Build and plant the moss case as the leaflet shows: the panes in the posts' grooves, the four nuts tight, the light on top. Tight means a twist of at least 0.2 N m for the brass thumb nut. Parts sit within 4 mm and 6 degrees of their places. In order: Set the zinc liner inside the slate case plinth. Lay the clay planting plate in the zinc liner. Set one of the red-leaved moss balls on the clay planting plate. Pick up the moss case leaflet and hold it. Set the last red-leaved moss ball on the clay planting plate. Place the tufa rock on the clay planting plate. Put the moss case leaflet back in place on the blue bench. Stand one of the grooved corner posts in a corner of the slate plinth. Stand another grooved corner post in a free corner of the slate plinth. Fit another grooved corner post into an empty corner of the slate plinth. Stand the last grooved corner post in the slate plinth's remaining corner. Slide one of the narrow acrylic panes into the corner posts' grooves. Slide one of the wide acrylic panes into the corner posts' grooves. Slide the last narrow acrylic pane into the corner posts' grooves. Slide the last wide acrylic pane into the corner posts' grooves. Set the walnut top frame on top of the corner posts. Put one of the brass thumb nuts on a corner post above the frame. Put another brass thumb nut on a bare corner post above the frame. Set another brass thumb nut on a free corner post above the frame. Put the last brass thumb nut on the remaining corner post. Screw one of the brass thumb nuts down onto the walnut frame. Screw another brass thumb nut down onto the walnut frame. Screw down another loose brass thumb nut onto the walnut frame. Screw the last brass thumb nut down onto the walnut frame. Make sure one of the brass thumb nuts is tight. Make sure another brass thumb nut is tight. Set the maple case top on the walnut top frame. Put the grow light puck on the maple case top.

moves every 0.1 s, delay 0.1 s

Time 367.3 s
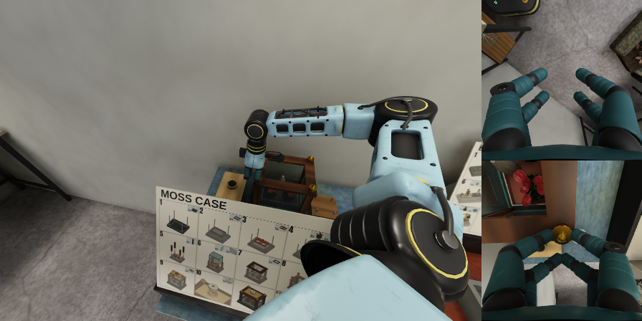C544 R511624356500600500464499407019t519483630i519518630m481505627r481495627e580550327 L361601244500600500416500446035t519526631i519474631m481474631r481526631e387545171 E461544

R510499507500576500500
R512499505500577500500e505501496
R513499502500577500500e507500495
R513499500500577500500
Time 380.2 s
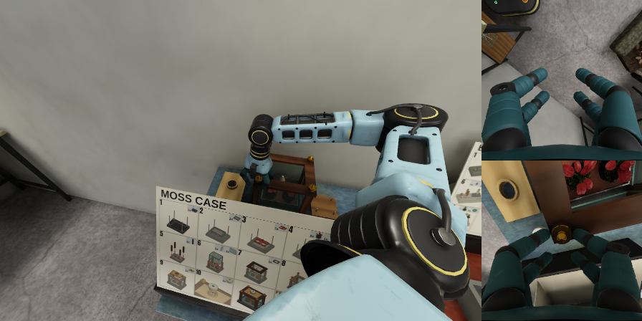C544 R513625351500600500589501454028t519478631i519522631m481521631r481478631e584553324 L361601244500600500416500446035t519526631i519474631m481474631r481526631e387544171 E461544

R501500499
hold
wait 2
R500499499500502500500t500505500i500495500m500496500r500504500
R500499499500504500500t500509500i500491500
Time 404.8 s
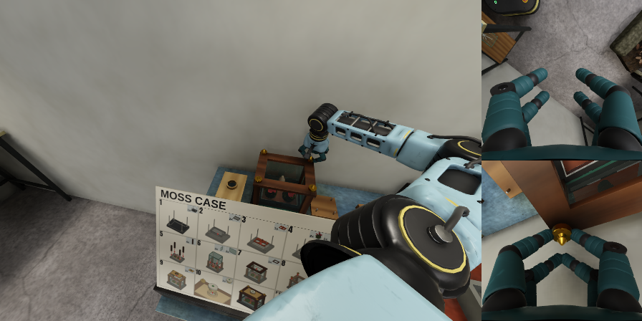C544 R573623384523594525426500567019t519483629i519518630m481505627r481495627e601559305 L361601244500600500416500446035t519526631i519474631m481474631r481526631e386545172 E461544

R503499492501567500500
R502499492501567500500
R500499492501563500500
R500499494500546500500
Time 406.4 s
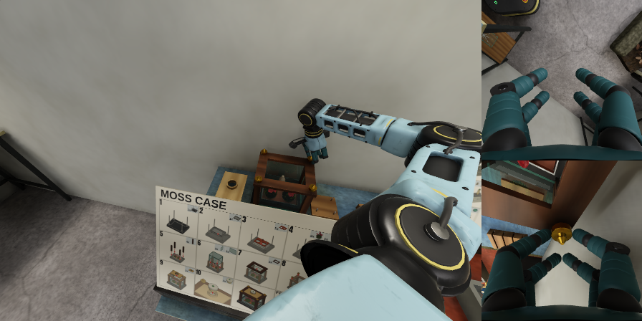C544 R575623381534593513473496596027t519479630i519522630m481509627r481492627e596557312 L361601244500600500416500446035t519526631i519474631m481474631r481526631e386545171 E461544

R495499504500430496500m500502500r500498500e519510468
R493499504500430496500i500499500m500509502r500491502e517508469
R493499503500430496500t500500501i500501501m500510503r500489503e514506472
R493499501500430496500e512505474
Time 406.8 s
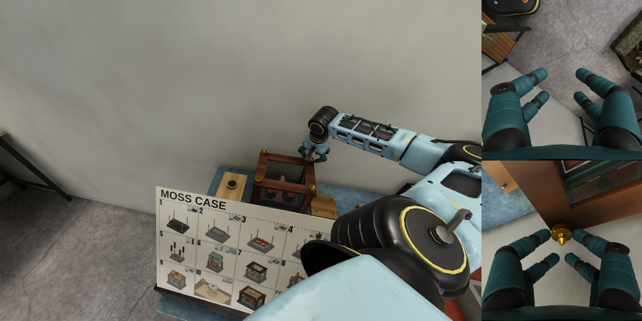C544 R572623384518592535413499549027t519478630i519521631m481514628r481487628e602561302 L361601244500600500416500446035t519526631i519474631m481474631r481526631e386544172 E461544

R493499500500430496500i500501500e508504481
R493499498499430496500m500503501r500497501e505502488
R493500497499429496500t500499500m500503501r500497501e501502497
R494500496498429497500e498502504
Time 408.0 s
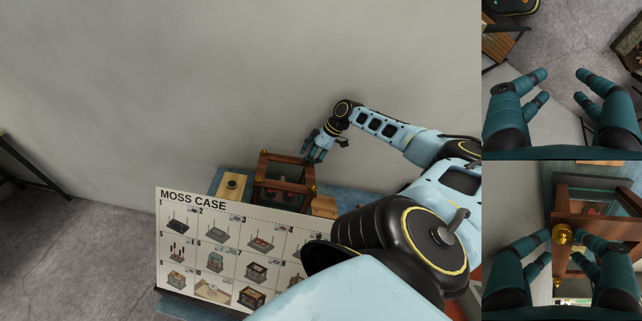C544 R567623381466594505486500401029t519477631i519522631m481522631r481478631e601560304 L361601244500600500416500446035t519526631i519474631m481474631r481526631e386544171 E461544

hold
R500500499500501500500t500510500i500491500m500495500r500505500
R500500499500503500500
R500500500500507500500t500505500i500496500m500495500r500505500
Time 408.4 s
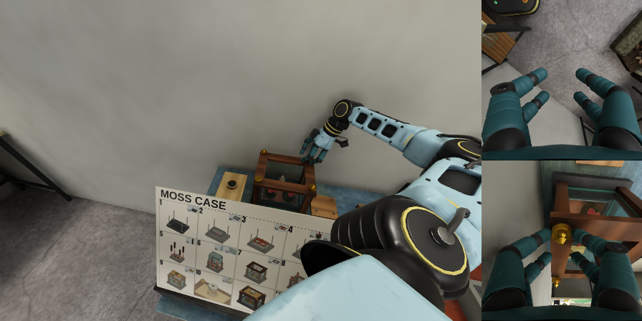C544 R566623381466594505486500401022t519481631i519519631m481520631r481480631e601560304 L361601244500600500416500446035t519526631i519474631m481474631r481526631e386544171 E461544

R500499500500510500500t500498499i500501500m500495500r500505500
R500500500500517500500m500495500r500505500
R501500501500525500500t500512496i500484494m500487495r500513495
R502499503500537500500t500523492i500470486m500475487r500525487e507505485
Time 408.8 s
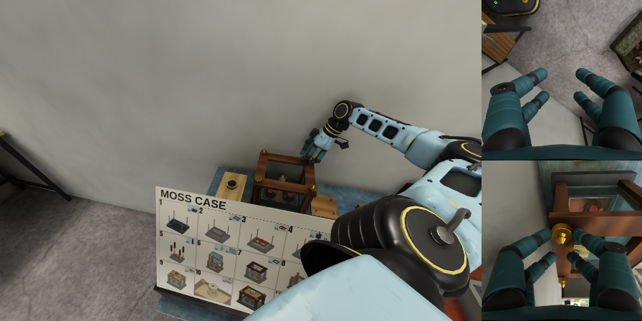C544 R566623382467594509473500404024t519480631i519520631m481514631r481486631e602560303 L361601244500600500416500446035t519526631i519474631m481474631r481526631e386544171 E461544

R503499504501549500500t500529486i500461476m500468478r500532478
R504499503501558501500m500476483r500524483
R505498503501563501500i500461476m500477484
R506498502501566501500t500526487e503498494
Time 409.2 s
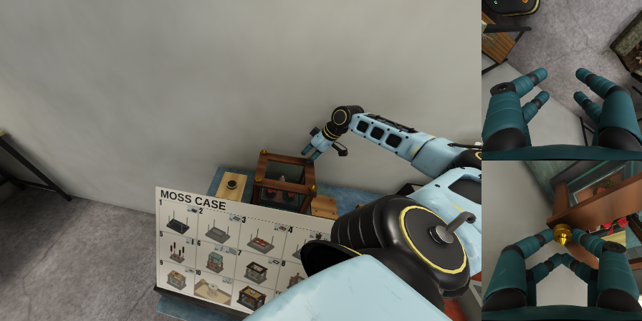C544 R568623384477594525427501431018t519484631i519518631m481505627r481495627e604561298 L361601244500600500416500446035t519526631i519474631m481474631r481526631e386545171 E461544

R506498501501567501500e500500500
R507498500501567501500
R507498499501567501500
R507498498500567501500
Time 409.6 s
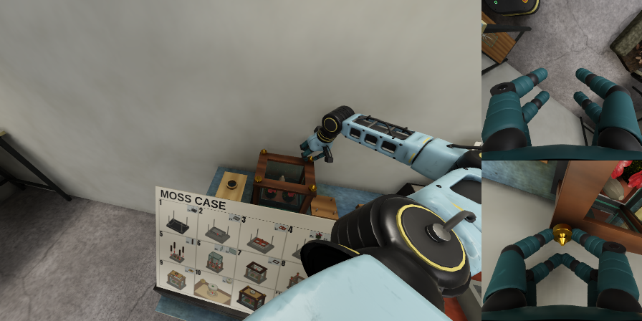C544 R570623385500594534400500499018t519484631i519519631m481505627r481495627e605561297 L361601244500600500416500446035t519526631i519474631m481474631r481526631e386544171 E461544

R506498496500567500500
R506498495501567500500
R505499494501567500500
R504498494501567500500
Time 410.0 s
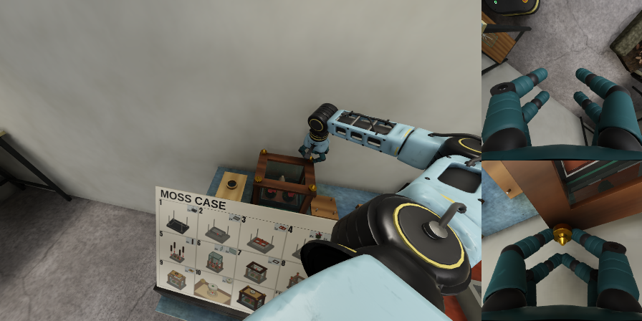C544 R573623383523594525426500567018t519484631i519519631m481505627r481495627e601558304 L361601244500600500416500446035t519526631i519474631m481474631r481526631e386544171 E461544

R503498493500567500500
R502499493500567500500
R500499493500567500500
R500499494500556500500
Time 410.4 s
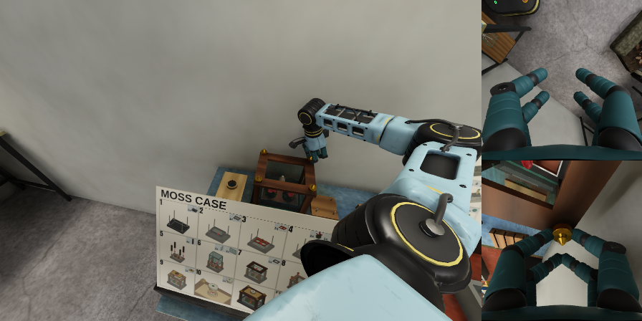C544 R575623381534594503491500600018t519484631i519518631m481505627r481495627e595556313 L361601244500600500416500446035t519526631i519474631m481474631r481526631e386545172 E461544

R500498496500536500500
hold
hold
hold
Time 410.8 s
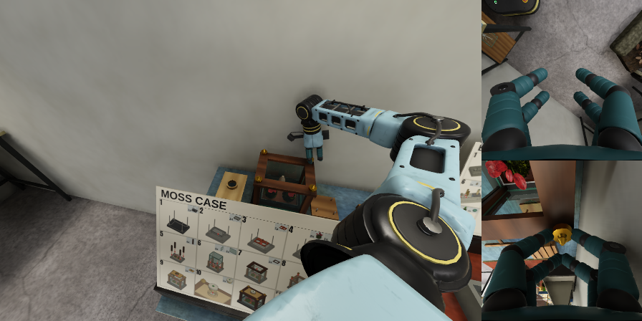C544 R574623379533594489530500595018t519484631i519518631m481505627r481495627e591556318 L361601244500600500416500446035t519526631i519474631m481474631r481526631e386545171 E461544

hold
R501499500502494500500t500520491i500469484m500482489r500518489
R501499501503485500500t500507498i500489497m500494497r500506497
R501499503503467499500t500499500i500501500m500501500r500499500
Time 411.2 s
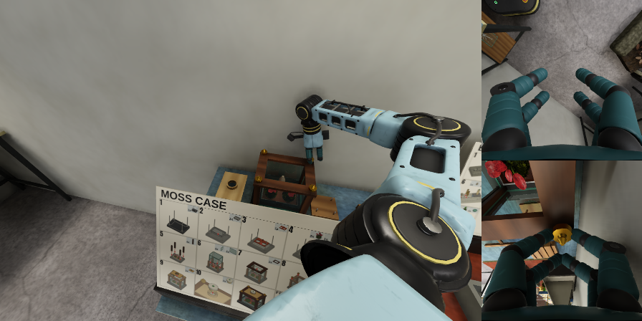C544 R574623379534594491528499596019t519483631i519518631m481505627r481495627e591556318 L361601244500600500416500446035t519526631i519474631m481474631r481526631e387545171 E461544

R501499505503449498500t500497500i500503500m500503500r500497500
R500499506502436497500t500496500i500505500m500505500r500496500
R498499506501430497500t499495500i500505500m500510502r500490502
R497498505501429496500t499495500i500502500m500512503r500488503e521503469
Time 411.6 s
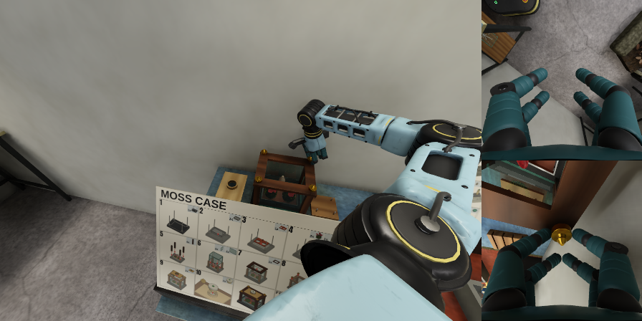C544 R574623381534593513473496596027t519479631i519522631m481509627r481491627e596556312 L361601244500600500416500446035t519526631i519474631m481474631r481526631e386545171 E461544

R495498504501430496500t499498500m500510503r500489503e520505468
R494498503500430496500t500501500i500499500m500507502r500493502
R493499502500430496500r500496501
R493500501499430496500m500503501
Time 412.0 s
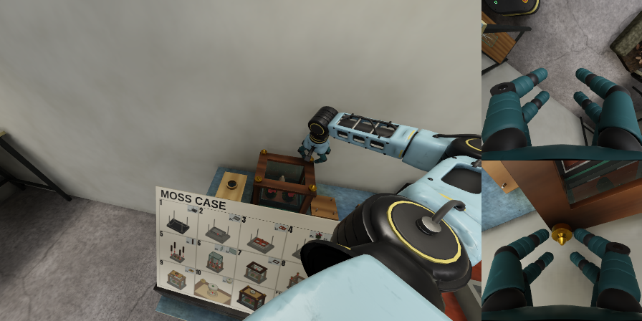C544 R572623384518592535413499548031t518477631i519524631m481520630r481479630e602557302 L361601244500600500416500446035t519526631i519474631m481474631r481526631e386545172 E461544

R493500500499430496500e509502480
R493499499499430496500
R493499498499430497500
R494499496499429497500r500499501
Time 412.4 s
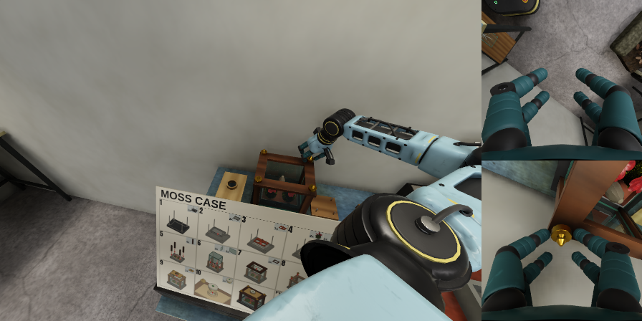C544 R569623384492593537404503473030t519477631i519523631m481522631r481478631e606558296 L361601244500600500416500446035t519526631i519474631m481474631r481526631e386545172 E461544

R495499495498428498500
R496500494497427499500e489505522
R497499493496430500500
R497498495497449500500
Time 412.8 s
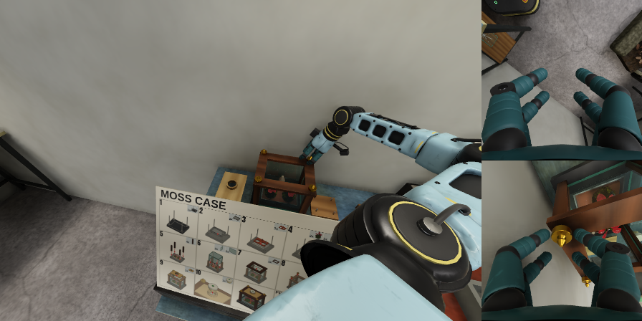C544 R567623382471594518453502412030t519477631i519523631m481522631r481477631e604558299 L361601244500600500416500446035t519526631i519474631m481474631r481526631e386545172 E461544

R498498496499471500500
hold
R500499498500496500500
hold
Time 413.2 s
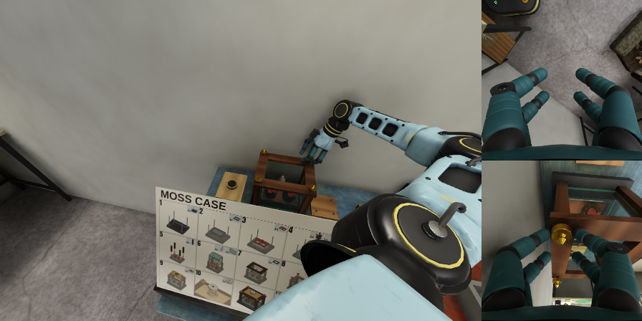C544 R566623381466594505485500401030t519477631i519523631m481522631r481477631e601558304 L361601244500600500416500446035t519526631i519474631m481474631r481526631e386545171 E461544

hold
hold
R500499499500502500500t500505500i500494500m500495500r500506500
R500499499500505500500
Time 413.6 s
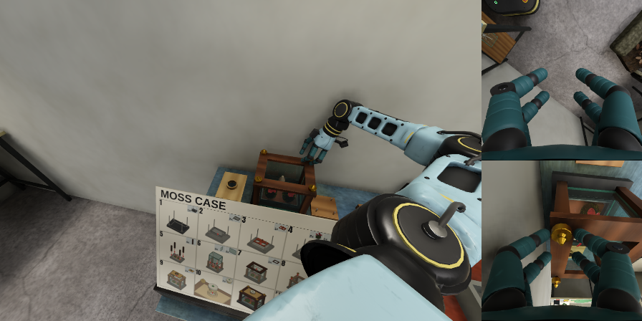C544 R566623381466594505486500401029t519478631i519523631m481522631r481477631e601558304 L361601244500600500416500446035t519526631i519474631m481474631r481526631e386545171 E461544

R500499499500509500500t500505500i500494500m500495500r500506500
R500499500500513500500t500500499i500499500m500495500r500506500
R501499501500521500500m500495500
R502500502501530500500t500507498i500490497m500493498r500508497
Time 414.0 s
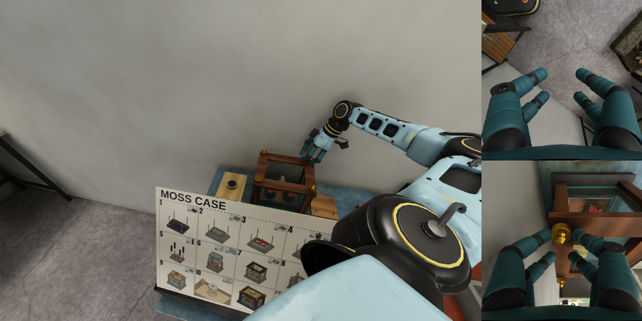C544 R566623381467594508476500403023t519480631i519520632m481516631r481485632e602558304 L361601244500600500416500446035t519526631i519474631m481474631r481526631e386545171 E461544

R503500503501543500500t500517494i500474489m500480490r500521489
R503499504501554500500t500525489i500463479m500469481r500531480
R505499504500561501500t500526487i500460475m500473481r500527480e506497488
R506499503500565501500m500475483r500525483e504497492
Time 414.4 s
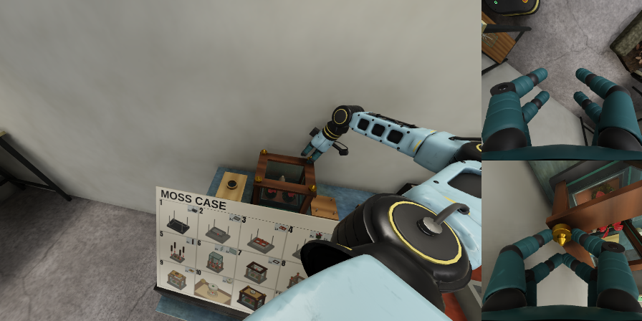C544 R567623383475594523433501425019t518483630i519518631m481506627r481496627e604558299 L361601244500600500416500446035t519526631i519474631m481474631r481526631e386545171 E461544

R507498502501566501500e501498498
R507498501501567501500t500525488e498498504
R507498500501567501500r500524483e495499510
R507498498501567501500e492500516
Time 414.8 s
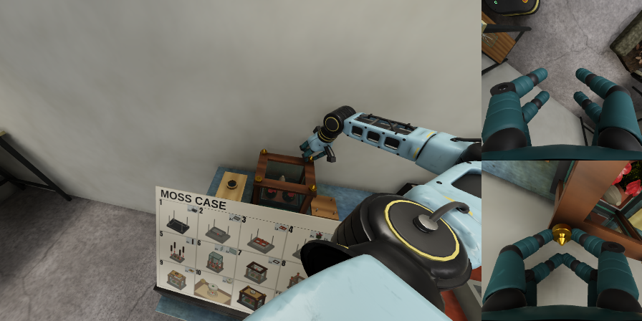C544 R570623384497594534401500489019t518483630i519518631m481506627r481496627e605557298 L361601244500600500416500446035t519526631i519474631m481474631r481526631e386545171 E461544

R507498497501567500500
R507498496501567500500
R506498495501567500500
R505499494501567500500
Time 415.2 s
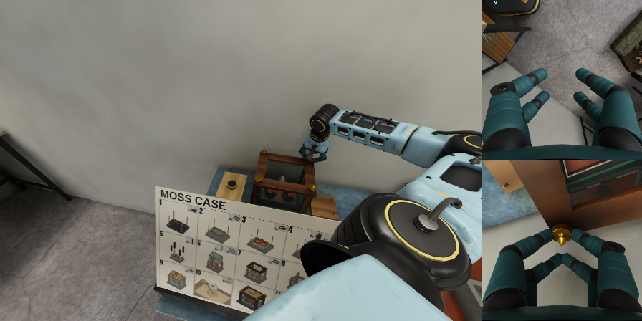C544 R573623384520594527420500560019t519483630i519518631m481506627r481496627e602556303 L361601244500600500416500446035t519526631i519474631m481474631r481526631e386544171 E461544

R504499493500567500500
R503499492500567500500
R502499492500567500500
R500499492500563500500
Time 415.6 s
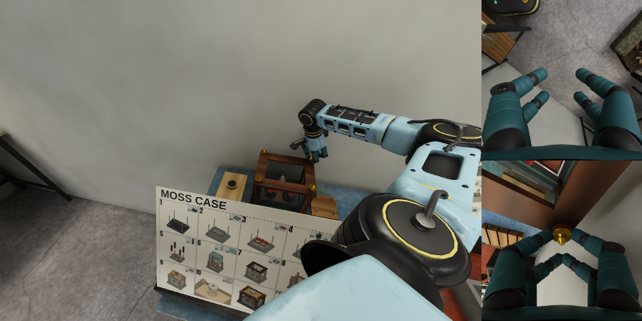C544 R574623381534594506482500598019t519483630i519518631m481506627r481496627e596556312 L361601244500600500416500446035t519526631i519474631m481474631r481526631e386545171 E461544

R500499494500546500500
hold
R500498498
hold
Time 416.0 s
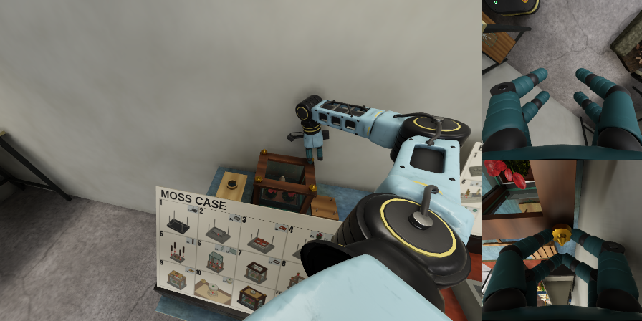C544 R574623379533594490529500596019t519483630i519518631m481506627r481496627e591556318 L361601244500600500416500446035t519526631i519474631m481474631r481526631e387545171 E461544

hold
hold
R501499500502495500500t500513495i500478490m500487493r500513493
R501499500503486500500t500501500i500501500m500499500r500499500
R501499502503467499500t500498500i500502500m500502500r500498500
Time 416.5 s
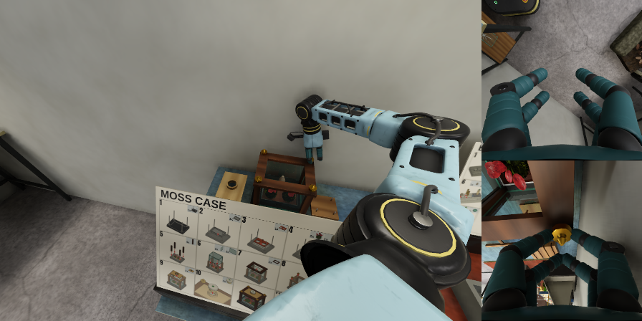C544 R574623379533594490529500596019t519483630i519518631m481506627r481496627e591556318 L361601244500600500416500446035t519526631i519474631m481474631r481526631e386545171 E461544

R501499504503448498500t500497500i500504500m500504500r500496500
R500499506502436497500t500496500i500504500m500504500r500497500e521501474
R498499506502431497500e522503471 Le499502501
R496498505501430496500e521503470
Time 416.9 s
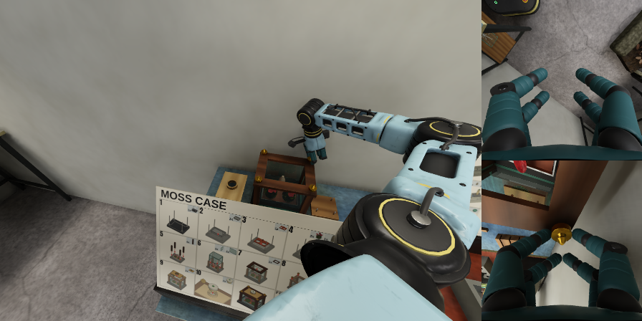C544 R575623381535593510483496598027t519479630i519522632m481510628r481492627e596555312 L361601244500600500416500446035t519526631i519474631m481474631r481526631e386545171 E461544

R494498504500429496500t500501500m500508502r500491502e520502469
R493499503500429496500t500501500i500500499m500509502r500489502e517501471
R493500502500430496500m500509503r500489503e515501472
R493499501500430496500t500499501m500506502e512500476
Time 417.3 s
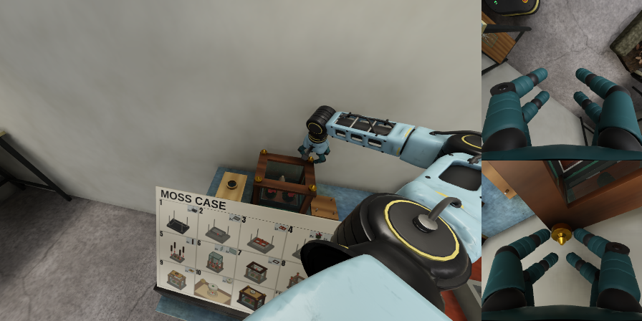C544 R573623384521592533418498557029t519478631i519523632m481516629r481485629e602556303 L361601244500600500416500446035t519526631i519474631m481474631r481526631e386545171 E461544

R493499500499430496500e509500481
R493499498499430496500e505500489
R494499497499430496500m500502500r500498500e502502495
R494500496499429497500e499503502
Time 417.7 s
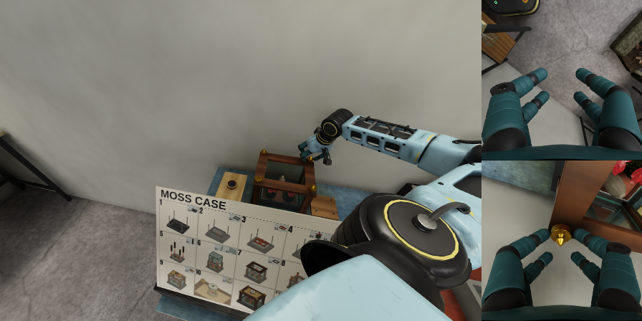C544 R569623384495592538402502482030t519477631i519523631m481521631r481479631e605557296 L361601244500600500416500446035t519526631i519474631m481474631r481526631e386545172 E461544

R495500495498428498500e494505513
R496499494497427499500
R497499494496430500500
R497498495497449500500
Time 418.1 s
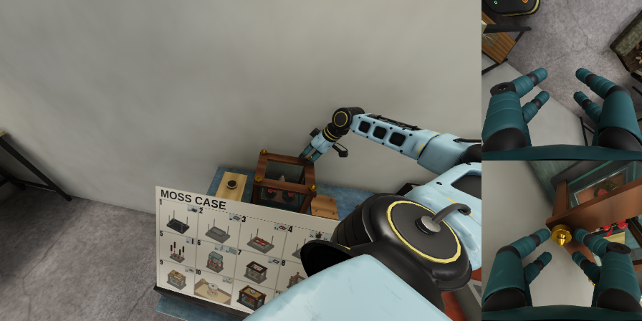C544 R567623383473594522444503417030t519477631i519523631m481523631r481477631e604558299 L361601244500600500416500446035t519526631i519474631m481474631r481526631e386545172 E461544

R498498496498471500500
R499498497500488500500
hold
R501499498
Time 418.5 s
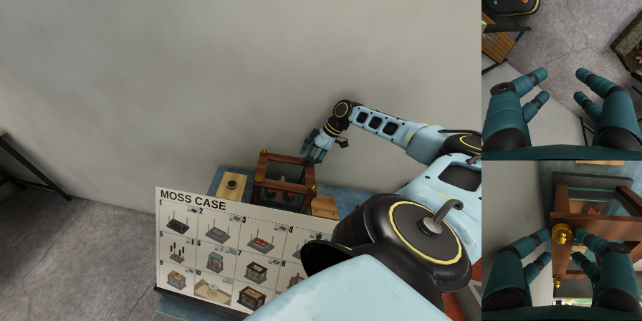C544 R566623381466594505485500401030t519477631i519523631m481523631r481477631e601557304 L361601244500600500416500446035t519526631i519474631m481474631r481526631e386545171 E461544

hold
hold
R500500500500502500500t500506499i500490500m500490500r500510500
R500500500500505500500
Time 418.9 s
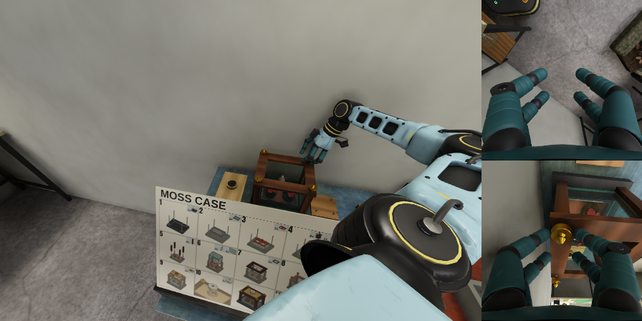C544 R566623381466594505486500401030t519477631i519523631m481523631r481477631e601557304 L361601244500600500416500446035t519526631i519474631m481474631r481526631e386545171 E461544

R500500500500509500500t500506500i500496500m500495500r500504500
R500499500500513500500t500501500m500499500r500501500
R500499501500521500500t500510497i500484494m500487495r500512495
R501499502500530500500t500519491i500470485m500473486r500527486
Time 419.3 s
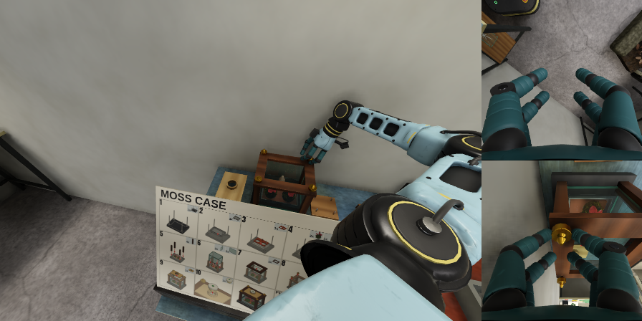C544 R566623382467594508476500403022t519481632i519519631m481515631r481485631e602557304 L361601244500600500416500446035t519526631i519474631m481474631r481526631e386545171 E461544

R502499503500543500500t500526486i500462477m500467478r500533478
R504499504501554500500t500525487m500475483r500525483e507500486
R505499503501561500500t500525487i500461476r500525483e507498486
R506498503501565501500t500525488m500475483e504497492
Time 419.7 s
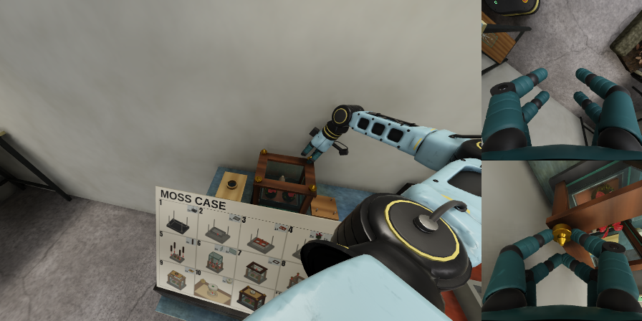C544 R567623383475594522434500425018t519483630i519518631m481505627r481495626e604557300 L361601244500600500416500446035t519526631i519474631m481474631r481526631e386545171 E461544

R507498502501566501500e501497498
R507498501501567501500e498498504
R507498500501567501500
R507498498501567501500
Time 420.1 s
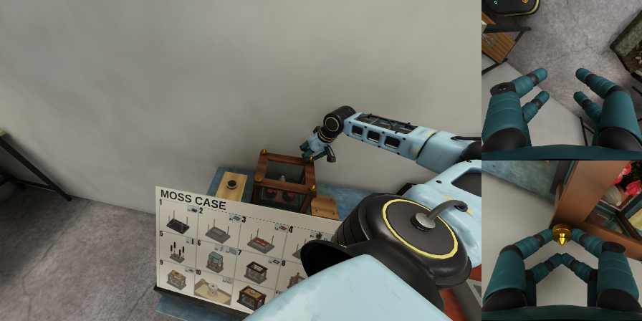C544 R570623384497594534401500489018t519483630i519518631m481505627r481495626e605556298 L361601244500600500416500446035t519526631i519474631m481474631r481526631e386545171 E461544

R507499497501567500500
R507499496501567500500
R506499495501567500500
R505499494501567500500
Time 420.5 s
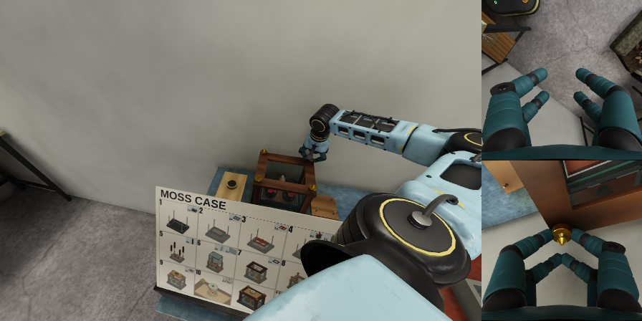C544 R573623384520594527420500560018t519483630i519518631m481505627r481495626e602555304 L361601244500600500416500446035t519526631i519474631m481474631r481526631e386545171 E461544

R504499493500567500500
R503499492500567500500
R502499492500567500500
R500499492500563500500
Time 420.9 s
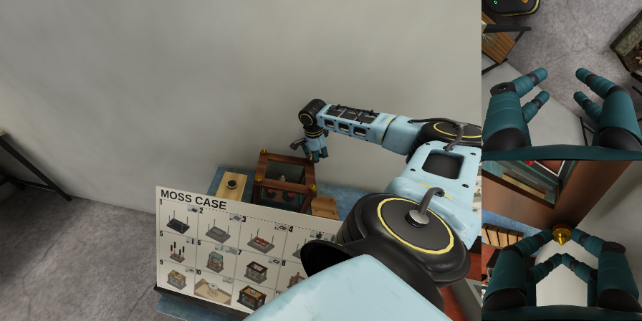C544 R574623381534594506482500598018t519483630i519518631m481505627r481495626e596555312 L361601244500600500416500446035t519526631i519474631m481474631r481526631e386545171 E461544

R500499494500546500500
hold
hold
hold
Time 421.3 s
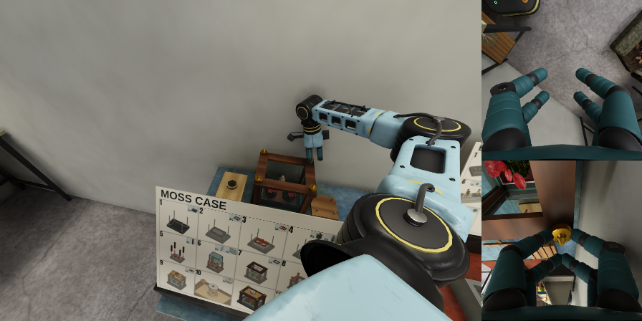C544 R574623379533594490530500596018t519483630i519517631m481505627r481495626e591556318 L361601244500600500416500446035t519526631i519474631m481474631r481526631e386545171 E461544

hold
hold
R501498500501494500500t500513495i500478491m500487493r500513493
R501498500502485500500t500501500i500501500m500499500r500499500
R501499502503467499500t500498500i500502500m500502500r500498500
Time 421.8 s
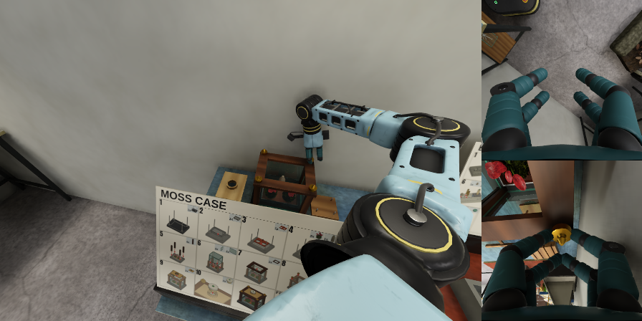C544 R574623379533594490529500596019t519483630i519518631m481505627r481495627e591556318 L361601244500600500416500446035t519526631i519474631m481474631r481526631e386545171 E461544

R501499504503449498500t500497500i500504500m500504500r500496500
R500499505503436497500t500496500i500504500m500504500r500497500e521500475 Le499500501
R498499506502431496500e522501471
R496499505501430496500i500501499m500503500r500497500e521502470
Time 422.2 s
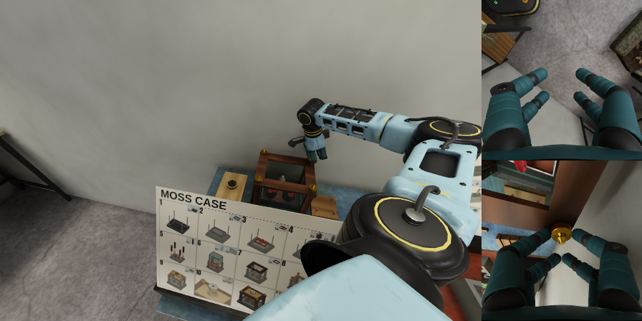C544 R575623381535593509483497598027t519479631i519521631m481509627r481491627e596555312 L361601244500600500416500446035t519526631i519474631m481474631r481526631e386545171 E461544

R494499504500430496500t500501500m500509502r500492502
R493499503500430496500t500501500i500499500m500510503r500490503
R493499502500430496500t499500500i500500501m500509503r500491503
R493499501500430496500t500499500m500506502r500494502e511499477
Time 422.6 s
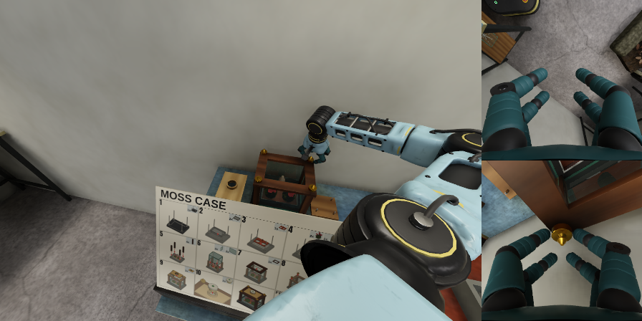C544 R573623384521592533418498557028t519478631i519522631m481516629r481484629e602555303 L361601244500600500416500446035t519526631i519474631m481474631r481526631e386545171 E461544

R493499500499430496500m500504501e509501481
R493499499499429496500r500498501e505503489
R493500497499429497500e502502496
R494500496498429497500i500500499m500501500e498504504
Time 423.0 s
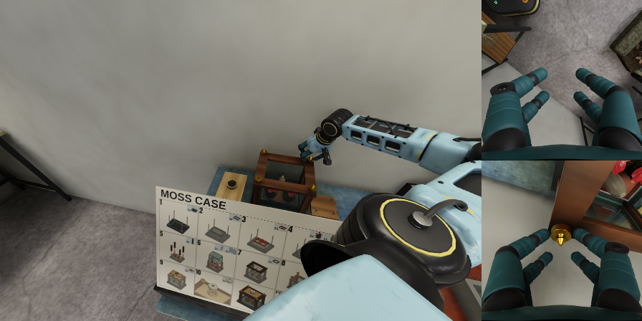C544 R569623384495592538402502482029t519477631i519523632m481522631r481479631e605555296 L361601244500600500416500446035t519526631i519474631m481474631r481526631e386545172 E461544

R495500495498428498500r500499500
R496500494497427498500
R497499493496430500500
R498498494497449500500
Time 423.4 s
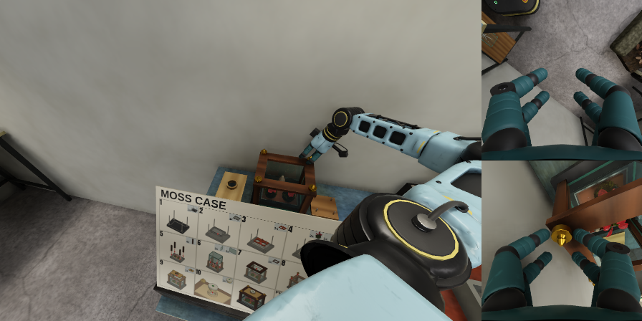C544 R567623383473594522444503417029t519477631i519522631m481522631r481477631e604556299 L361601244500600500416500446035t519526631i519474631m481474631r481526631e386545172 E461544

R499498496499471501500
hold
R500499498
hold
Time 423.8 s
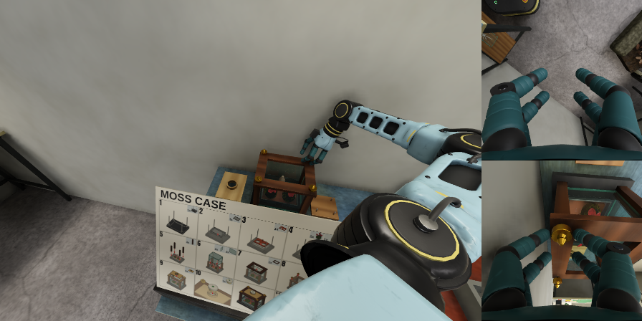C544 R567623381466594505485500401029t519477631i519522631m481523631r481477631e601556304 L361601244500600500416500446035t519526631i519474631m481474631r481526631e386545171 E461544

hold
R500499500500502500500t500510500i500491500m500495500r500505500
R499499500500504500500
R500499500500508500500t500505500i500496500m500495500r500505500
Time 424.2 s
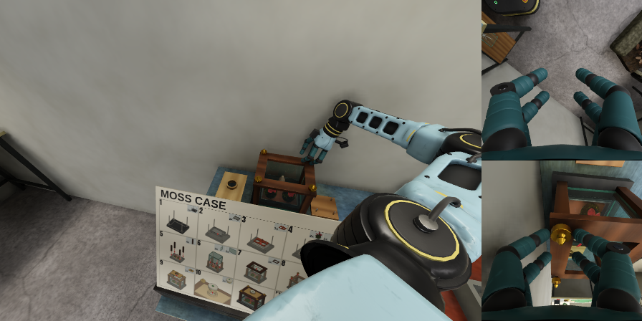C544 R566623381466594505486501401026t519479631i519521631m481522631r481478631e601556305 L361601244500600500416500446035t519526631i519474631m481474631r481526631e386545171 E461544

R500500500500513500500t500498500i500501500m500495500r500505500
R500500501500521500500m500495500r500505500
R501500502500530500500t500507498i500492498m500494498r500506498
R502499503500543500500t500518493i500476490m500481491r500519491e507501486
